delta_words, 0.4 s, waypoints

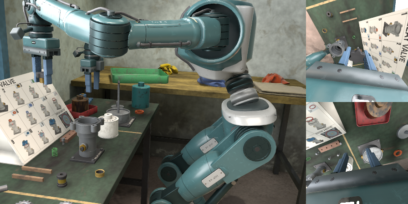R -236 269 1170, 0 100 0, 29 0 96, 54. L -317 175 847, 0 100 0, -82 0 58, 37. Base. Camera 1057, 1 26 97, 100 -5 0

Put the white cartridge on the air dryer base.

R right 75 down 13 near 110 tipaway 0 L right 0 close 5 B500500500
